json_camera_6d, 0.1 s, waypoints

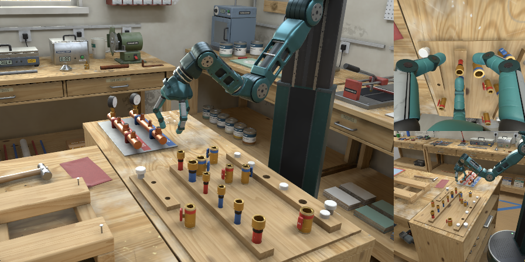R -72 -18 1219, -9 94 34, 99 10 -2, 53, tips 0 -35 153, 30 17 152, -30 17 153. Base. Camera 594, 3 -93 -37
{"arm": {"position": [-0.072, -0.018, 1.219], "rotation": [0.052, -0.337, 0.940, 0.994, 0.105, -0.017], "gripper": 0.053, "thumb": [0.000, -0.035, 0.153], "index": [0.030, 0.017, 0.152], "middle": [-0.030, 0.017, 0.153]}, "base": [0.000, 0.000, 0.000]}

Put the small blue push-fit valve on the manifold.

{"arm": {"position": [-0.027, 0.004, 1.192], "rotation": [-0.061, -0.346, 0.936, 0.996, 0.045, 0.081], "gripper": 0.053, "thumb": [0.000, -0.036, 0.153], "index": [0.030, 0.018, 0.152], "middle": [-0.031, 0.018, 0.153]}, "base": [0.000, 0.000, 0.000]}
